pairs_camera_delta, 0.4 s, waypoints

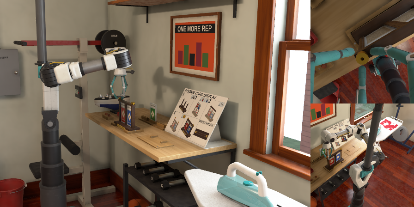R -230 -41 2366, -1 98 19, -55 15 -82, 35, tips 0 -24 200, 21 12 200, -21 12 199. Base. Camera 590, 1 -98 -19

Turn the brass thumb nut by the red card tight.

position x=-1 y=+1 z=+0 rotation rx=+0.3 ry=-40.8 rz=-7.9 grip=-1 thumb thumb_x=+0 thumb_y=+0 thumb_z=+0 index index_x=-1 index_y=-1 index_z=+0 middle middle_x=+1 middle_y=+0 middle_z=+0 | base forward=+0 left=+0 turn_left=+0.0
